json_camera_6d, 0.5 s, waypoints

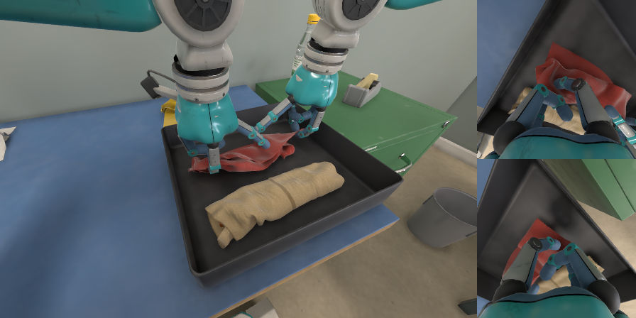R 121 -62 380, -5 65 76, 37 72 -59, 0, tips 0 -1 118, -18 0 79, 0 10 123, -102 0 103. L -47 3 306, -5 66 75, -30 -73 62, 1, tips 0 4 120, -17 0 79, 0 -10 124, -98 0 106. Base. Head -26 43. Camera 264, 0 -73 -68
{"right": {"position": [0.121, -0.062, 0.380], "rotation": [0.928, -0.247, 0.278, 0.368, 0.716, -0.593], "gripper": 0.000, "thumb": [0.000, -0.001, 0.118], "index": [-0.018, 0.000, 0.079], "middle": [0.000, 0.010, 0.123], "ring": [-0.102, 0.000, 0.103]}, "left": {"position": [-0.047, 0.003, 0.306], "rotation": [-0.951, 0.200, -0.235, -0.305, -0.727, 0.615], "gripper": 0.001, "thumb": [0.000, 0.004, 0.120], "index": [-0.017, 0.000, 0.079], "middle": [0.000, -0.010, 0.124], "ring": [-0.098, 0.000, 0.106]}, "base": [0.000, 0.000, 0.000], "head": [-0.450, 0.749]}

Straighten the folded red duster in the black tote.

{"right": {"position": [0.121, -0.065, 0.378], "rotation": [0.928, -0.249, 0.277, 0.367, 0.733, -0.573], "gripper": 0.001, "thumb": [0.000, 0.001, 0.117], "index": [-0.018, 0.000, 0.079], "middle": [0.000, 0.003, 0.120], "ring": [-0.101, 0.000, 0.103]}, "left": {"position": [-0.047, 0.001, 0.305], "rotation": [-0.950, 0.202, -0.240, -0.308, -0.748, 0.588], "gripper": 0.000, "thumb": [0.000, -0.001, 0.117], "index": [-0.017, 0.000, 0.079], "middle": [0.000, -0.003, 0.120], "ring": [-0.098, 0.000, 0.107]}, "base": [0.000, 0.000, 0.000], "head": [-0.448, 0.749]}
